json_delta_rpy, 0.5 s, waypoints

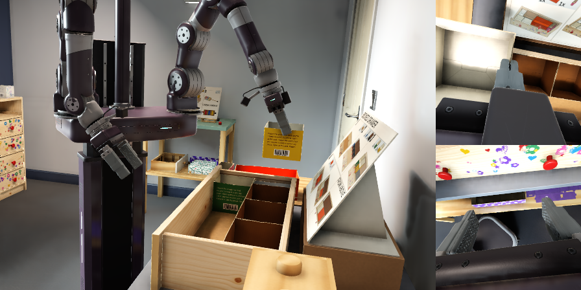R 296 -109 191, 42 48 -77, 75 -66 0, 94. L 410 356 293, 31 30 -90, 70 -72 -1, 1. Base. Camera 1302 -511 498, -81 55 -21, 55 83 6

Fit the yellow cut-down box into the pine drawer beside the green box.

{"right": {"position": {"x": 0.1, "y": -0.3, "z": -0.1}, "rotation": {"roll": 0.1, "pitch": 0.0, "yaw": 0.0}}, "left": {"position": {"x": 27.9, "y": -189.9, "z": -40.1}, "rotation": {"roll": -0.5, "pitch": 0.0, "yaw": -1.0}, "grip": 0.00}, "base": {"forward": 0.0, "left": -0.1, "turn_left": 0.0}}
